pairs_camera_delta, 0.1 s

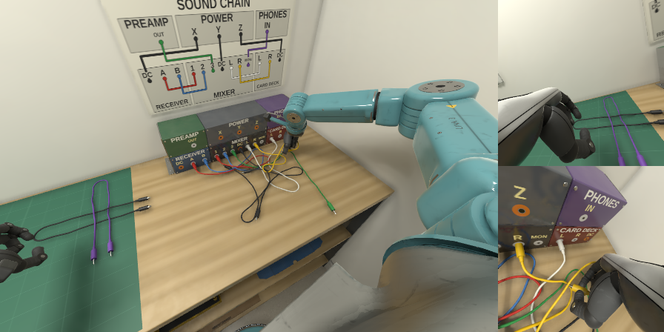R 146 -50 715, -16 82 54, 50 -40 76, 0, tips 17 36 106, 19 56 108, 7 45 63. L -445 165 388, 3 29 96, 76 62 -21, 12, tips 17 -28 107, 17 -66 108, 6 -44 74. Base. Head -33 45. Camera 510, 0 -71 -71

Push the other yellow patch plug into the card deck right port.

R: position x=+3 y=-11 z=+15 rotation rx=+6.6 ry=+5.0 rz=+10.0 grip=-1 thumb thumb_x=+2 thumb_y=+14 thumb_z=-8 index index_x=+3 index_y=-14 index_z=-8 middle middle_x=+0 middle_y=+0 middle_z=+0 | L: position x=+0 y=-1 z=+0 grip=-1 thumb thumb_x=-1 thumb_y=+0 thumb_z=+0 index index_x=+0 index_y=+0 index_z=+0 middle middle_x=+0 middle_y=+0 middle_z=+0 | base forward=+0 left=+0 turn_left=+0.0 | head pan=-0.1 tilt=+0.0
